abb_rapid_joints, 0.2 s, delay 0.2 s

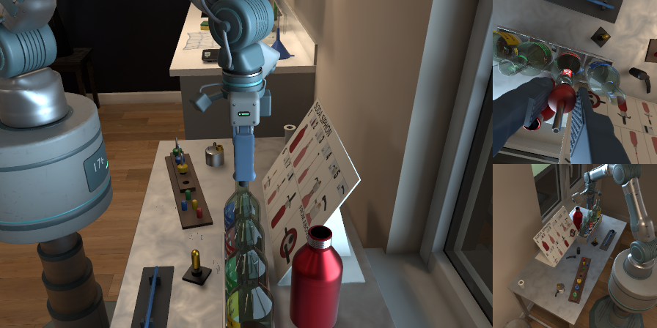R joints 30 36 90 0 54 -35, 549 -301 317, 0 1 -100, -8 100 1, 28. Torso joints 306. Base. Camera 581 -978 707, -4 87 -50, 100 3 -1
MoveAbsJ [30.2,36.2,90.0,0.3,54.0,-34.9], vmax, fine, tool0;
g_MoveTo 28.0;
Set_torso [306.3];
Set_base [0.0,0.0,0.0];

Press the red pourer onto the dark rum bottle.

MoveAbsJ [30.3,37.0,90.1,0.3,53.1,-35.0], vmax, fine, tool0;
g_MoveTo 0.2;
Set_base [0.1,0.0,0.0];
